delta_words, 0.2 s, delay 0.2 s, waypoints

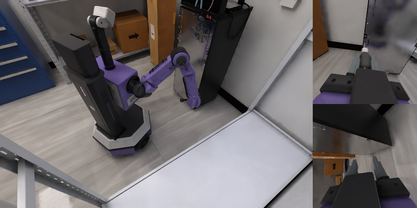R 280 865 844, 23 50 83, 39 74 -55, 47. L -13 1012 1217, 86 0 51, 51 5 -86, 29. Base. Camera 1312, -2 76 65, 100 3 0

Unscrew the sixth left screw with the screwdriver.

R left 1 down 28 near 1 tipaway 0 L down 29 tipaway 0 close 10 B500500499
